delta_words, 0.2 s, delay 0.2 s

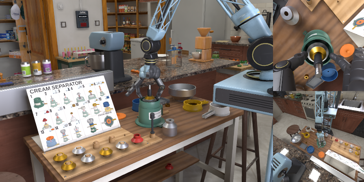R 60 427 1370, -4 100 -1, -98 -4 21, 71, tips 0 -47 175, 30 119 162, 0 47 178, -30 124 157. Base. Camera 573, -1 28 96, 100 3 0

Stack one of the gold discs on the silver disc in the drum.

R left 23 up 17 near 27 tipaway 0 open 7t500496500i500503497m500501500r500501499 B500500500
